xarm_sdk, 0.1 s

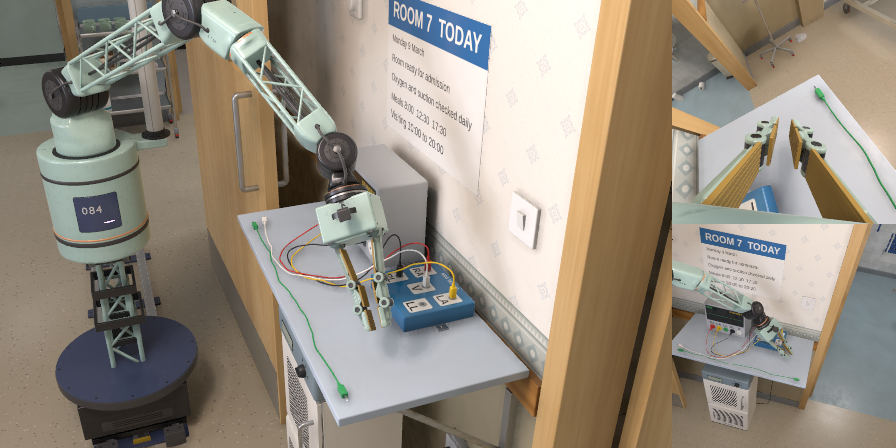R 1089 511 96, 66 0 -75, -45 -80 -39, 21. Camera 2124 82 883, -84 28 -46, 33 94 -2
arm.set_servo_cartesian([1088.6, 511.2, 95.6, -152.6, -31.8, -44.4])
arm.set_gripper_position(101)

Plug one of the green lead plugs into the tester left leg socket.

arm.set_servo_cartesian([1101.5, 487.7, 89.6, -156.0, -39.9, -36.9])
